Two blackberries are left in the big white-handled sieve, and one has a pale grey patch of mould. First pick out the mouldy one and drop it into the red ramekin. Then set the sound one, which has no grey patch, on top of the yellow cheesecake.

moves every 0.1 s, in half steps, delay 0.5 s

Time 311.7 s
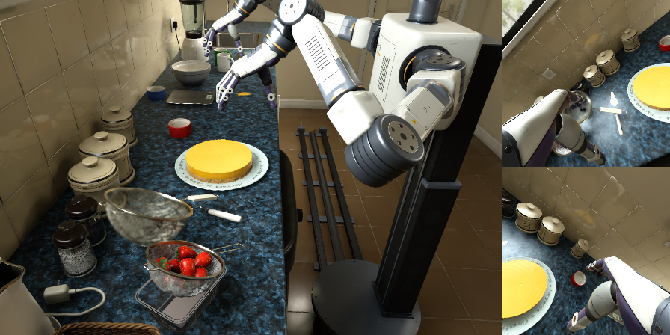C533 R479580551500600500400500504096t515488623i521606624m504606625r487607622l472604602e547562615 L499580444500600500600500496096t515512623i521394624m504394625r487393622l472396602e556575379

hold
B500503504
B500509514
B500518527
B501528541
B502536552
B503542562
B506546570
B509548575
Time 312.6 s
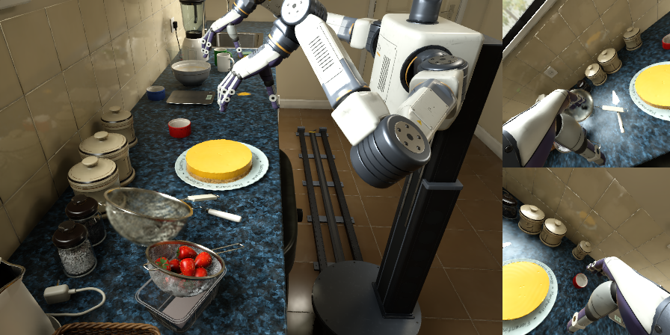C533 R477580546500600500400500501096t515488623i521606624m504606625r487607622l472604602e545562612 L501580440500600499600500499096t515512623i521394624m504394625r487393622l472396602e558575377

B511548577
B513546576
B515543573
B515537567
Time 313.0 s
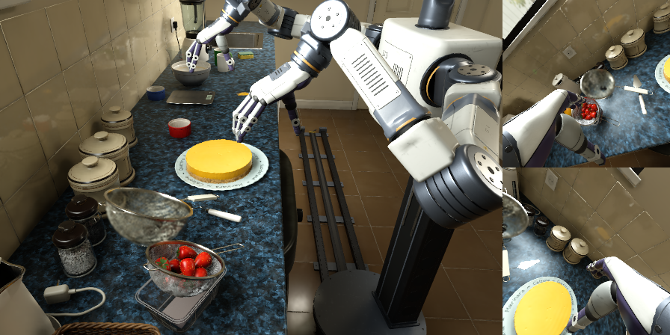C533 R471580504500600500401500485096t515488623i521606624m504606625r487607622l472604602e529562585 L511580403500600500599500515096t515512623i521394624m504394625r487393622l472396602e576575354

B515531559
B513524548
B510518536
B507510523
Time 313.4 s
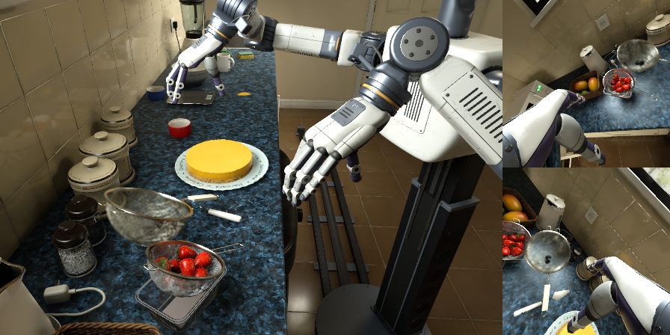C533 R470580448500600501407500463096t515488623i521606624m504606625r487607622l472604602e509562540 L532581358500600500593500537096t515512623i521394624m504394625r487393622l472396602e606575325

B503504511
hold
hold
hold
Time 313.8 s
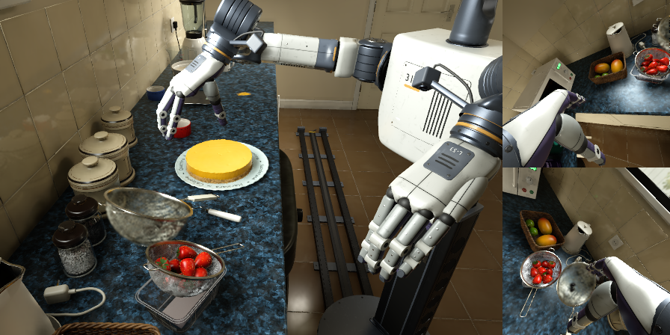C533 R474580409500600501414500448096t515488623i521606624m504606625r487607622l472604602e497562502 L550581330500600500586500551096t515512623i521394624m504394625r487393622l472396602e630576309

hold
hold
hold
hold
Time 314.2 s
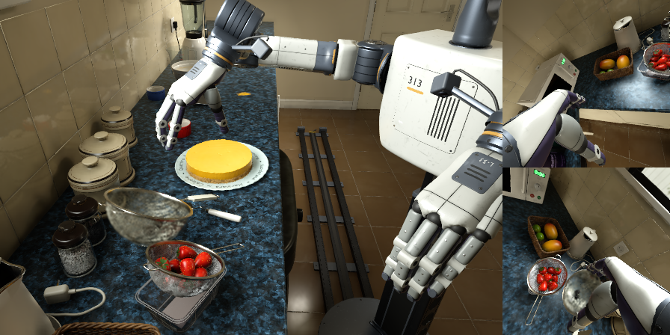C533 R475580402500600501416500446096t515488623i521606624m504606625r487607622l472604602e495562494 L553581326500600500584500554096t515512623i521394624m504394625r487393622l472396602e636576306

hold
hold
hold
hold
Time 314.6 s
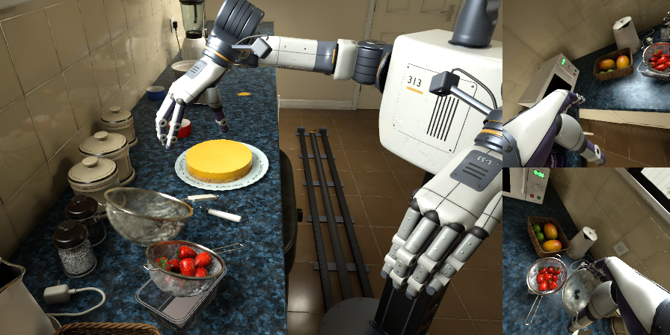C533 R475580403500600500416500446096t515488623i521606624m504606625r487607622l472604602e495562494 L553580326500600500584500554096t515512623i521394624m504394625r487393622l472396602e636575306

Rr500499500
Ri501500500m501500500r500480501l501492504
Ri502500500m502500500r501448487l503463506
Ri502500500r502437457l507439486
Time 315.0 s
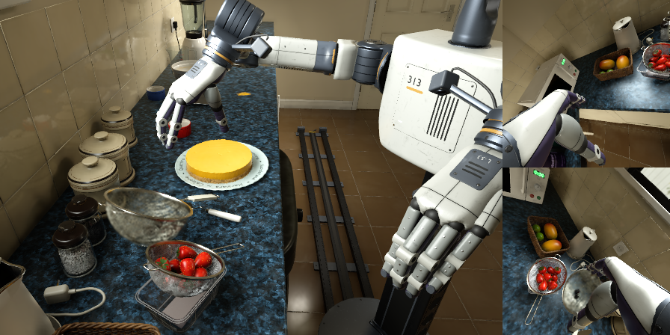C533 R475580403500600500416500446096t515488623i521606624m504606625r487607622l472604602e495562494 L553580327500600500584500554096t515512623i521394624m504394625r487393622l472396602e636575306

Rr502458447l506447460
Rr502486461l505473456
Rr501499487l501496474
Rr500500498l500500491
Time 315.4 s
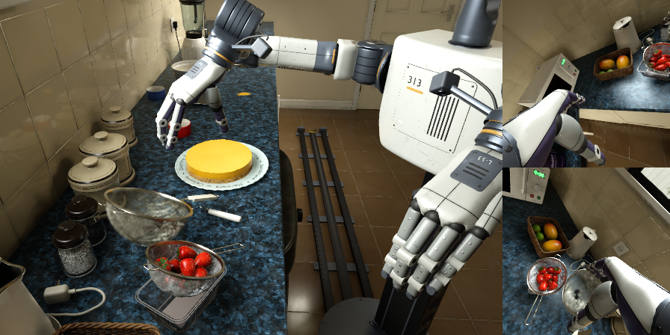C533 R475580403500600500416500446096t515488623i522605624m504606625r487594623l472599605e495562494 L553580327500600500584500554096t515512623i521394624m504394625r487393622l472396602e636575306

R498504501500502500500t500505501i501493501m500494500r500501497l500501495
R482524504500514500500t500512501i501485501m500488500
R467546508501526502500t500513501i500486501m500488500
R459558511503536501500t500513500i500489500m500488500r500500499l500500499
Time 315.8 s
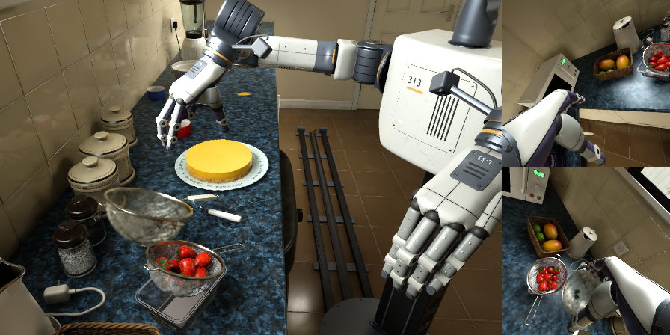C533 R475580403500600500416500446096t515488623i523606624m506606625r490540569l479538567e495562494 L553580327500600500584500554096t515512623i521394624m504394625r487393622l472396602e636575306

R461556510503540503500t500512500i500489500m500488500
R465550509503540503500t500513500i500489500m500488500
R469546507501540504500t500513500i500489500m500488500
R469544507501542504500t500511500m500488500
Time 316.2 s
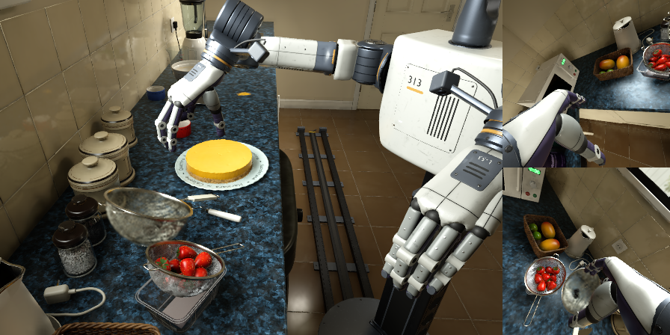C533 R473583403500600500413500451085t515496624i524594626m506598625r490541566l479539560e495563494 L553580327500600500584500554096t515512623i521394624m504394625r487393622l472396602e636575306

R470544507501542504500t500508500i500495500m500495500
R470540507503542503500t500502500i500496500m501495500
R471540509503542503500t500498500i500499500m501500500
R472540506503542503500t500506499i500495499m500495499r500500499l500500499
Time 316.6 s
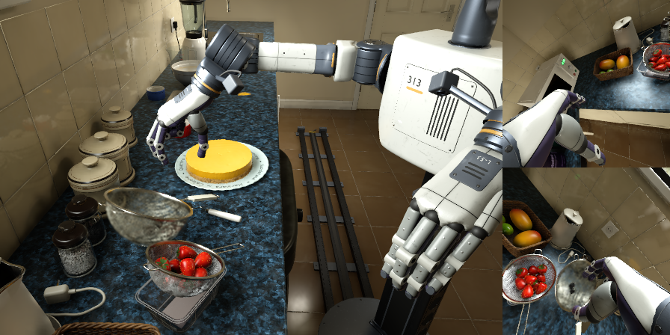C533 R465593405498600502403499475055t515512624i524580626m506583625r490540566l478539560e494566492 L553580327500600500584500554096t515512623i521394624m504394625r487393622l472396602e636575306

R472542506503540503500t500502500i500499500m500499500r500500501l501500500e501500468
R472540506501540504500t500507499i500495499m500496499r500500499l501500499e502494470
R471540509501540504500t500499500i500501500m500501500r500500501l501500500e501494463
R471544509503542501500e504496464
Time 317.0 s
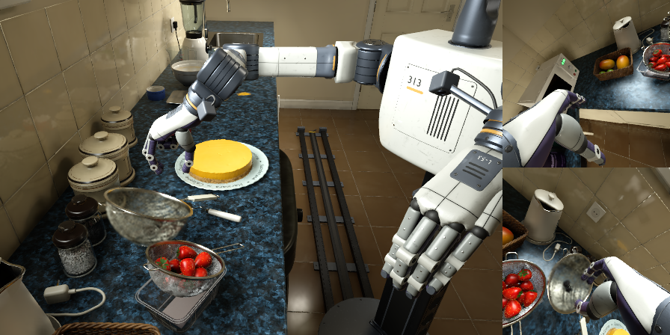C533 R460601407498600504400498500039t515520624i524574626m506575625r490540566l478539560e494569487 L553580327500600500584500554096t515512623i521394624m504394625r487393622l472396602e636575306

R471546509503542501500
R470550507501542504500
R473556508501540504500e507510455
R474566510503540503500
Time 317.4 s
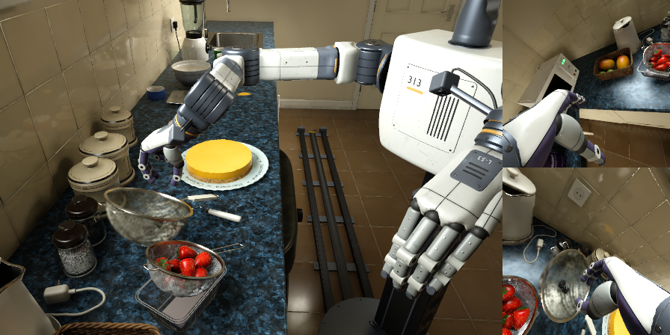C533 R454610408497600506405495532031t515524624i524570625m506571625r490540566l479539559e494570480 L553580327500600500584500554096t515512623i521394624m504394625r487393622l472396602e636575306

R476572511501538504500
R484576508501524502500
R490566508
R496540506
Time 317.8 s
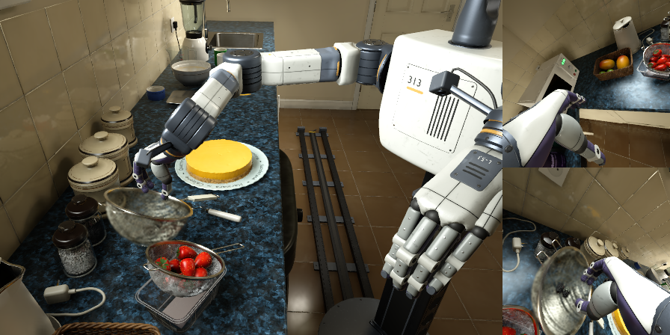C533 R448620410498600508418494557035t515522624i524572625m506572625r490540566l479539559e495571472 L553580327500600500584500554096t515512623i521394624m504394625r487393622l472396602e636575306

R499516503500500500500
R500500500
hold
hold
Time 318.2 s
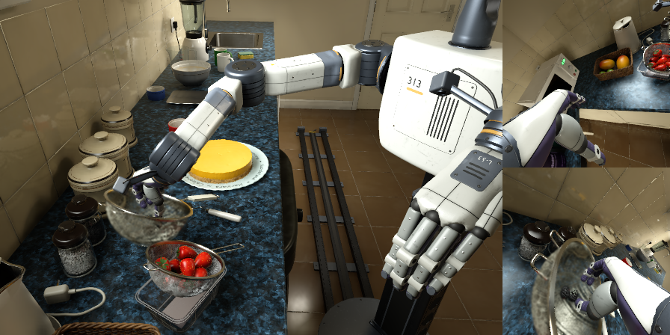C533 R444634412498600510432492573035t515522624i524572625m506572625r490540566l479539559e497576464 L553580327500600500584500554096t515512623i521394624m504394625r487393622l472396602e636576306

R501512502
R503524503
R503530503
R501528502
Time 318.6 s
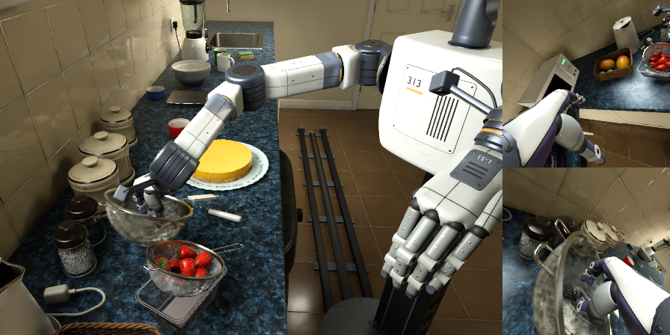C533 R444637412498599510432492573035t515522624i524572625m506572625r490540566l479539559e498578464 L553580327500600500584500554096t515512623i521394624m504394625r487393622l472396602e636576306

R501522502
R501518502
hold
R498504501
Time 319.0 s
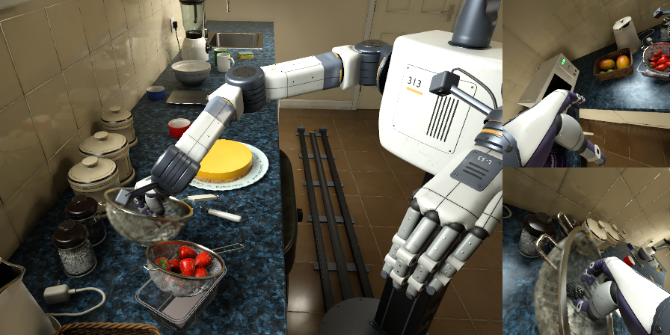C533 R445640413499599510432492573035t515522624i524572625m506572625r490540566l479539559e498579464 L553580327500600500584500554096t515512623i521394624m504394625r487393622l472396602e636576306

hold
hold
hold
R500502500t500504500i500496500m500496500
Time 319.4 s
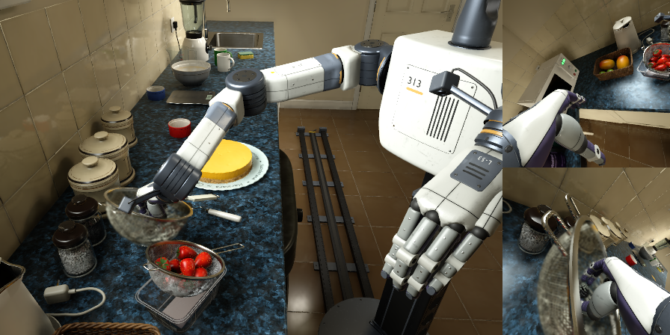C533 R445644413498599510432492573035t515522624i524572625m506572625r490540566l479539559e498582464 L553580327500600500584500554096t515512623i521394624m504394625r487393622l472396602e636576306

hold
R501504502i500496500m500496500
R500504500t500503500i500496500m500496500
Ri500496500m500496500
Rt500503500i500496500m500496500
R500500500t500503500i500496500m500496500
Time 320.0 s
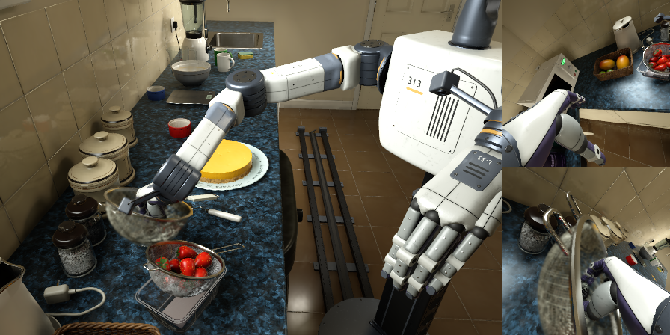C533 R445644413498599510432492573034t515523624i524571625m506572625r490540566l479539559e498582464 L553580327500600500584500554096t515512623i521394624m504394625r487393622l472396602e636576306

Rt500503500i500496500m500496500
Rt500498500i500501500m500496500
Rt500502500i500499500m500500499
Rt500504499i499498499r500500498l500500499
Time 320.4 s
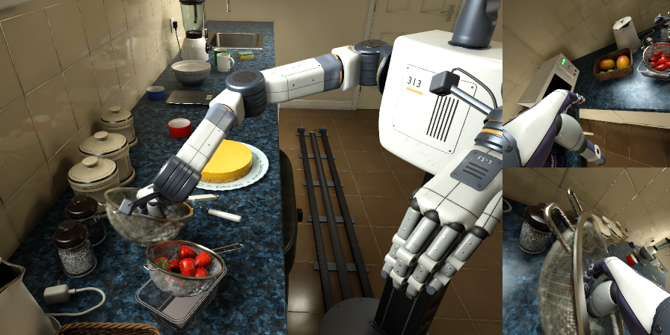C533 R445645413498599510432492573024t515527624i524565625m506566625r490540566l479539559e498582463 L553580327500600500584500554096t515512623i521394624m504394625r487393622l472396602e636576306

Rt500505499m500501500r500500497l500500498
Rm500499500
R500490500r500501498l500500498
R501474497i500499500r500501498
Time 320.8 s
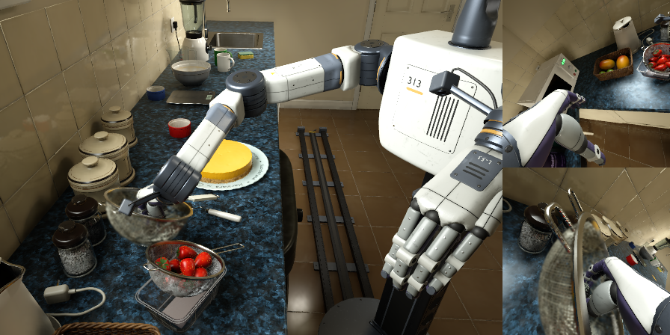C533 R445645413498599510432492573020t515527624i524563626m506562625r490540566l479539559e498582463 L553580327500600500584500554096t515512623i521394624m504394625r487393622l472396602e636576306

R501450497l500501499
R501428497t500501500
R499416515
R498418546
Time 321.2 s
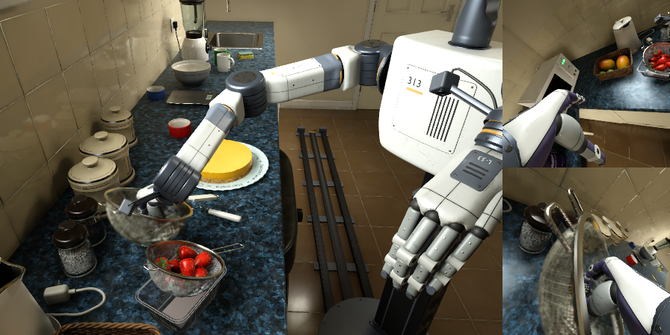C533 R445645413498599510432492573018t515529624i523562625m506563625r490540564l479539558e498582464 L553580327500600500584500554096t515512623i521394624m504394625r487393622l472396602e636576306

R494440581m500498500
R491472603497500499500i500499500
R489498615t500502500
R491508619
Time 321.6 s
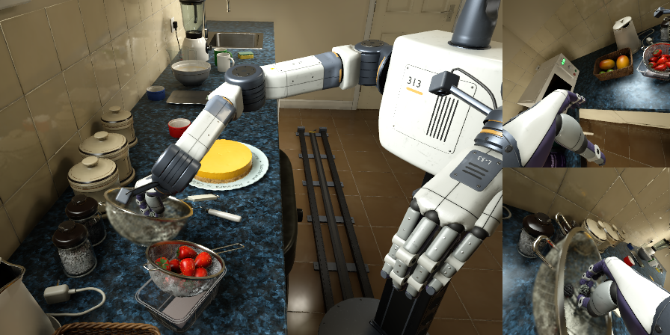C533 R445637413498599510432492573017t515530624i523562625m506563625r490541562l479540556e497578465 L553580327500600500584500554096t515512623i521394624m504394625r487393622l472396602e636576306

R490510617499500498500i500499500
R492510616t500503499m500498499
R490510617497500499500
R491508619497500499500
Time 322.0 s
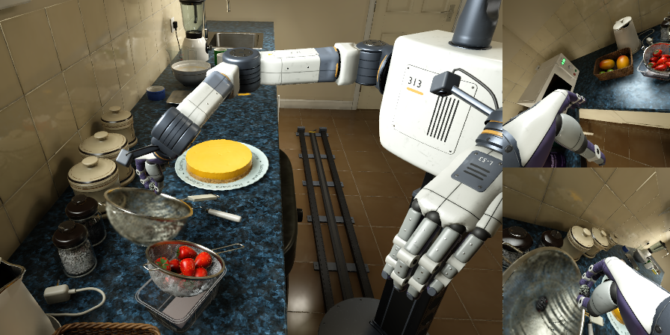C533 R444624426498600509432492573017t515530624i523561625m506562625r490541562l479540556e494571479 L553580327500600500584500554096t515512623i521394624m504394625r487393622l472396602e636576306

R491508619497500499500
R490510617497500499500
R491510614497500499500
R490508617
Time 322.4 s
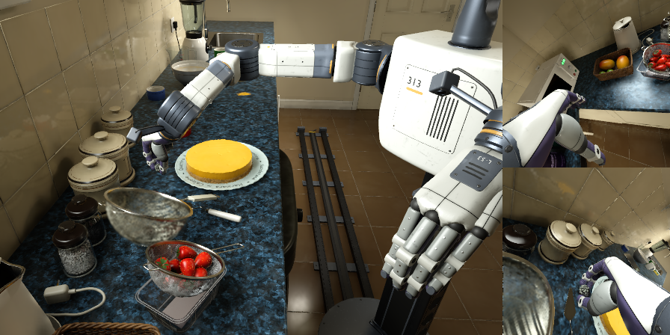C533 R442626449499600508432493573017t515530624i524561625m506562625r490541562l479540556e496571501 L553580327500600500584500554096t515512623i521394624m504394625r487393622l472396602e636576306

R490508617498500501500
R490510617496500501500
R490510617
R490508617497500499500
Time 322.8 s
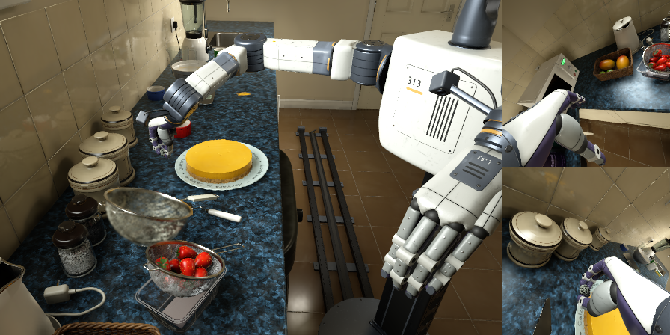C533 R440628472499600506432495573016t515530624i524561625m506562625r490541562l479540556e502571521 L553580327500600500584500554096t515512623i521394624m504394625r487393622l472396602e636576306

R489508615497500499500
R490508617
R490510617498500501500
R490508617
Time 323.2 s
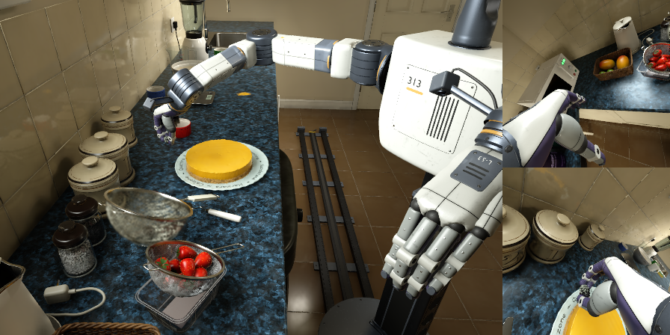C533 R437629495499600505432496573016t515530624i524561625m506562625r490541562l479540556e511571536 L553580327500600500584500554096t515512623i521394624m504394625r487393622l472396602e636576306

R491508619498500501500
R490508617498500501500
R489510615498500501500
R490508617498500501500
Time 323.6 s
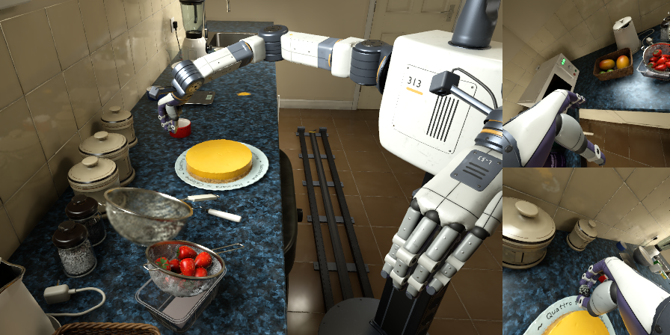C533 R436631515500600503431498573016t515530624i524561625m506562625r490541562l479540556e520571547 L553580327500600500584500554096t515512623i521394624m504394625r487393622l472396602e636576306

R489512615
R489516615
R491534603
R493556584
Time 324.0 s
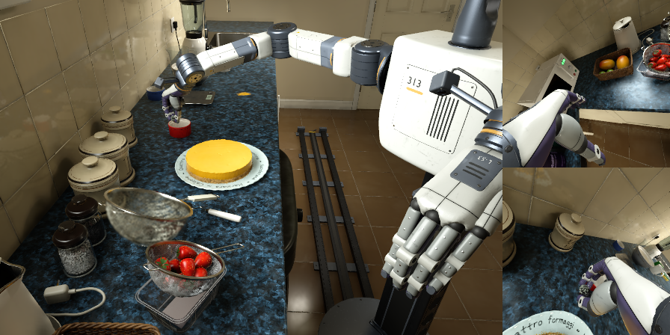C533 R434633541500600502431499573016t515530624i524561625m506562625r490541562l479540556e528570553 L553580327500600500584500554096t515512623i521394624m504394625r487393622l472396602e636576306

R495570555
R496568529
R500550511
R501526502
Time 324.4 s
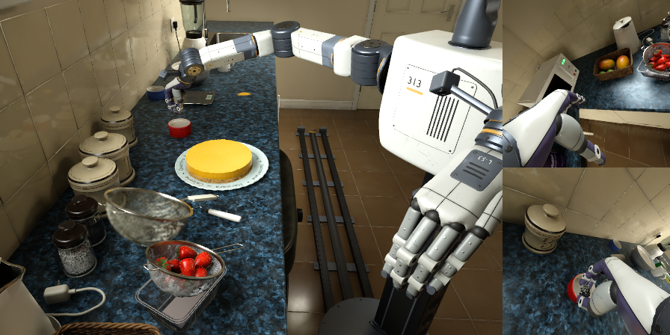C533 R431636564501600500431500573016t515530624i524561625m506562625r490541562l479540556e530570555 L553580327500600500584500554096t515512623i521394624m504394625r487393622l472396602e636576306

hold
hold
hold
R497502499498500501500t500502500
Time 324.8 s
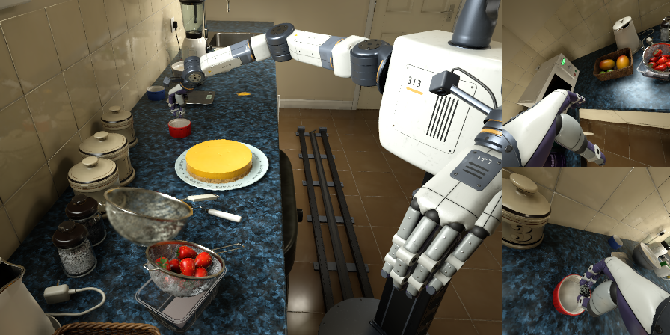C533 R430648576501600500431500573016t515530624i524561625m506562625r490541562l479540556e526572552 L553580327500600500584500554096t515512623i521394624m504394625r487393622l472396602e636576306

R497504499t500501500m500499500
R500502500t500499500i500501500m500501500
R502494499t500497500i500504500m500504500
R500470500t500495500i500506500m500506500
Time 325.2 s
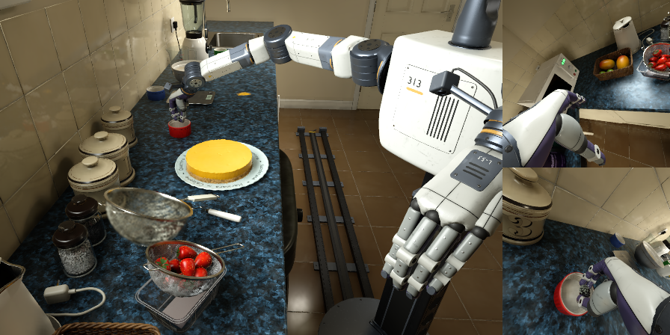C533 R431651577500600501431500573016t515530624i524561625m506562625r490541562l479540556e525573551 L553580327500600500584500554096t515512623i521394624m504394625r487393622l472396602e636576306

R499446498t500493500i500509500m500508500r500500502l500500501
R502422489500494500500t500495500i500507500m500506500l500500502
R504410471501486502500l500499503
R507422438501478502500i500502500r500500502
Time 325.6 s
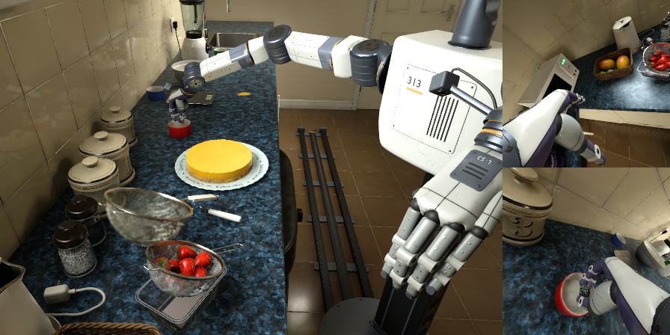C533 R430651577500600500431500573017t515529624i524561625m506562625r490541562l479540556e525573551 L553580327500600500584500554096t515512623i521394624m504394625r487393622l472396602e636576306

R508448405501474502500
R510474383501470502500r500499501
R510488377500470504500r500499501
R510496377500466504500
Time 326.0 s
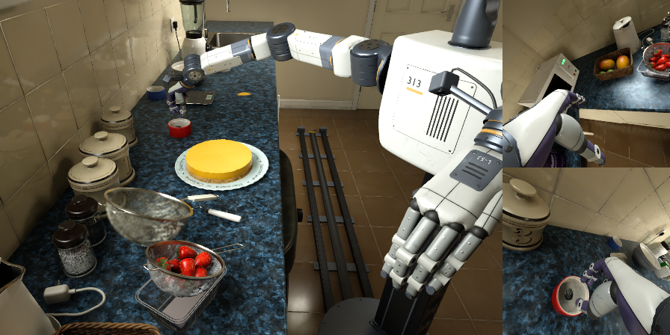C533 R430642576500600500430500572032t515523624i524570625m506570625r490541563l479540557e528571554 L553580327500600500584500554096t515512623i521394624m504394625r487393622l472396602e636576306

R511496379499464503500
R512496378499460503500
R512496376500460504500
R511496379500460504500
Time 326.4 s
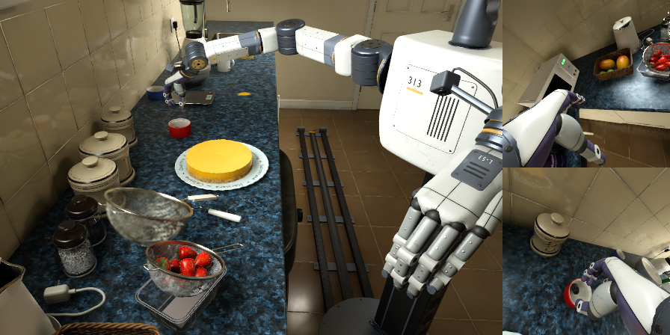C533 R432630560498600501419498559034t515522624i524572625m506571625r490541565l478539559e534568558 L553580327500600500584500554096t515512623i521394624m504394625r487393622l472396602e636576306

R509496381500458504500
R511496385500458504500
R511496385500458504500
R511496385500458504500
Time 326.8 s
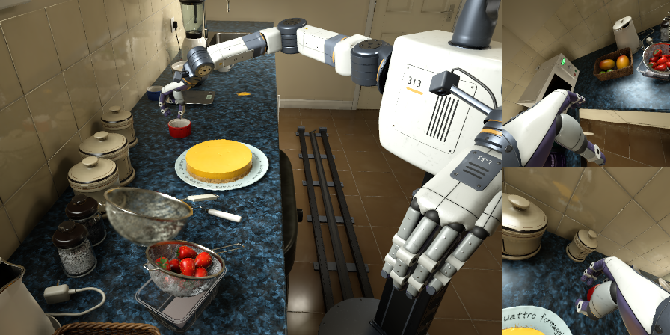C533 R434629539495600500409496541034t515522624i524572625m506571625r490540566l479539559e535568558 L553580327500600500584500554096t515512623i521394624m504394625r487393622l472396602e636576306

R509496386500458504500
R509496386500460504500e468504476
R510494383500460504500e461500470 Le504496499
R510494383500460504500e458500467
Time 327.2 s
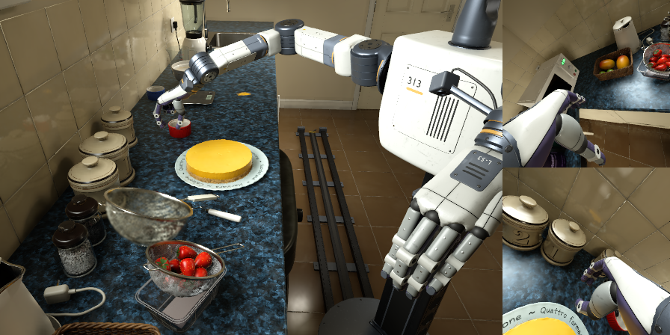C533 R435628515492600499401492514034t515522624i524572625m506571625r490540566l479539559e533568557 L553580327500600500584500554096t515512623i521394624m504394625r487393622l472396602e636576306

R511494379500458504500e453504460
R511496379500460504500
R511496379500462504500
R510496377500464504500
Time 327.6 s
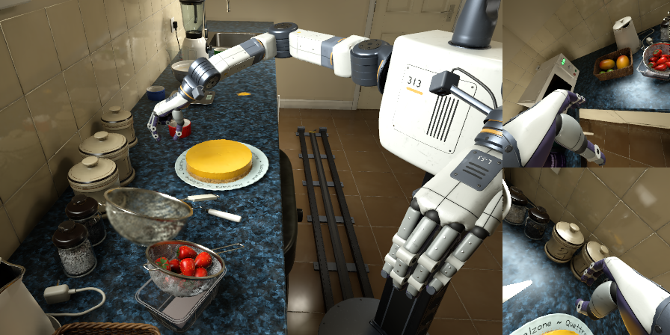C533 R438627489490599496402489483034t515522624i524572625m506571625r490540566l479539559e527570552 L553580327500600500584500554096t515512623i521394624m504394625r487393622l472396602e636575306

R509494379500466504500
R511494379500470504500
R511494379500472504500e454502427
R510500377501476504500e452498417
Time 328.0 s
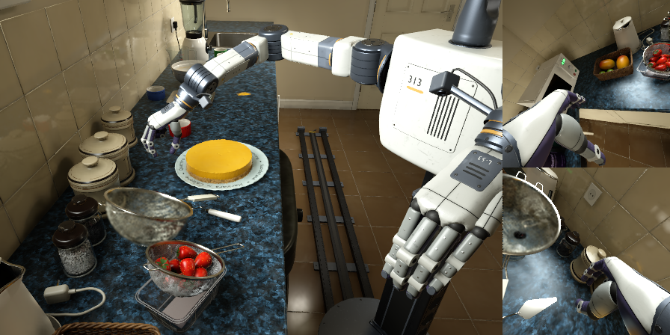C533 R439626466488599494411486456034t515522624i524572625m506571625r490540566l479539559e518570545 L553580327500600500584500554096t515512623i521394624m504394625r487393622l472396602e636576306

R506508383501480502500
R503530392501488502500
R498548409
R497562441
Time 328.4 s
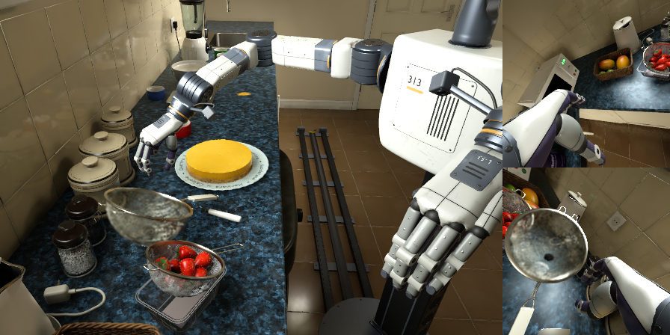C533 R441625441487599491424484437034t515522624i524572625m506571625r490540566l479539559e508572532 L553580327500600500584500554096t515512623i521394624m504394625r487393622l472396602e636576306

R493560470
R495540491
hold
hold
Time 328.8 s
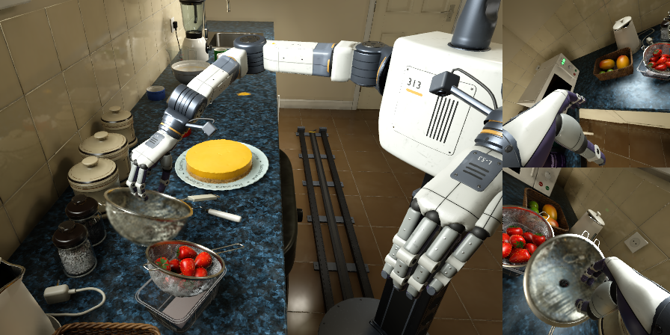C533 R443626420487599490433484427034t515522624i524572625m506571625r490540566l479539559e500573516 L553580327500600500584500554096t515512623i521394624m504394625r487393622l472396602e636576306

hold
hold
R499512498
R499522498
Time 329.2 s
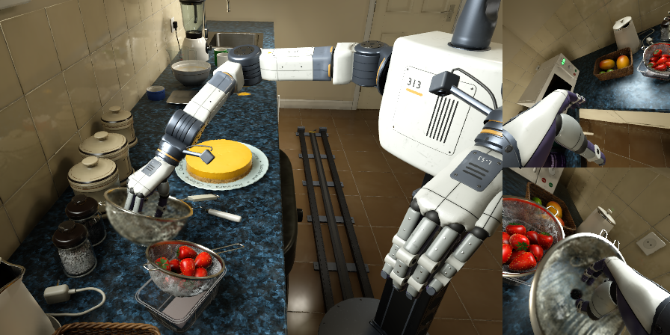C533 R442638409487599490434484427034t515522624i524572625m506571625r490540566l479539559e497578507 L553580327500600500584500554096t515512623i521394624m504394625r487393622l472396602e636576306

R499528498
R497526499
R496522500
R497516499
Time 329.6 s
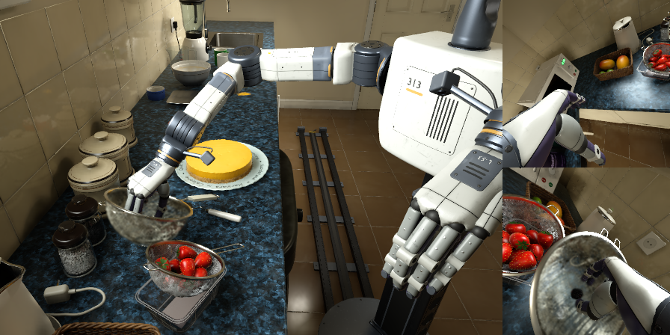C533 R442638409487599489434483427034t515522624i524572625m506571625r490540566l479539559e497578507 L553580327500600500584500554096t515512623i521394624m504394625r487393622l472396602e636576306

R499510498
hold
hold
hold
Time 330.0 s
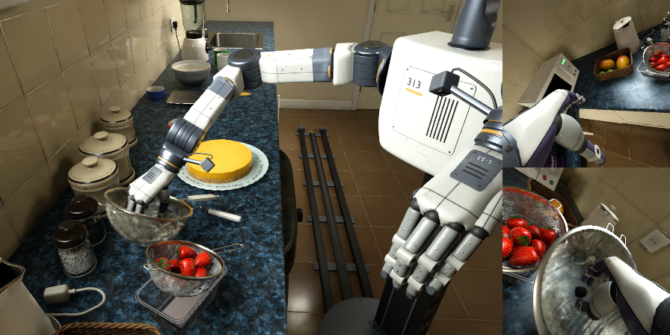C533 R442643409487599489434483427034t515522624i524572625m506571625r490540566l479539559e497580506 L553580327500600500584500554096t515512623i521394624m504394625r487393622l472396602e636576306

Rt500504500i500496500m500496500
R498504501
Ri500496500m500495500
Rt500503500i500496500m500495500
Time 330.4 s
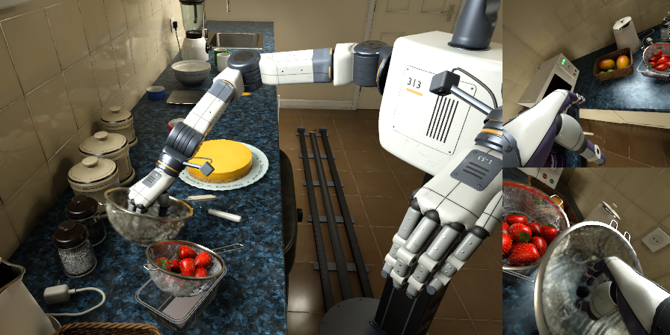C533 R441645409487599489434483427034t515522624i524571625m506571625r490540566l479539559e497581505 L553580327500600500584500554096t515512623i521394624m504394625r487393622l472396602e636576306

Rt500503500i500496500
Rt500503500i500496500m500495500
Rt500503500i500496500m500495500
Rt500504500i500496500m500495500
Rt500499500i500496500m500501500
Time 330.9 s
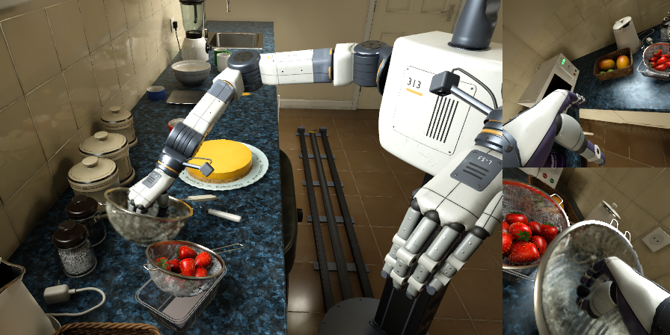C533 R441645409487599489434483427025t515526624i523567625m506567625r490540566l479539559e497581505 L553580327500600500584500554096t515512623i521394624m504394625r487393622l472396602e636576306

Rt500502500i500499500m500499500
Rt501504499m500498499r500500498l500500499
Rt501505499m500496499l500500498
Ri500498499r500500497
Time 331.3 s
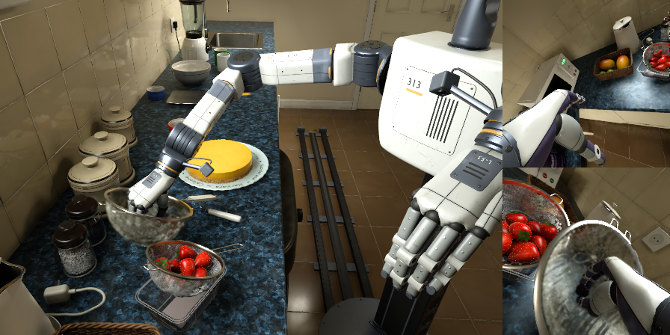C533 R441645409487599489434483427018t515529624i524562625m507562626r490540566l479539559e497581505 L553580327500600500584500554096t515512623i521394624m504394625r487393622l472396602e636576306

R500502500l501501498
hold
hold
Rt500504499r499501499
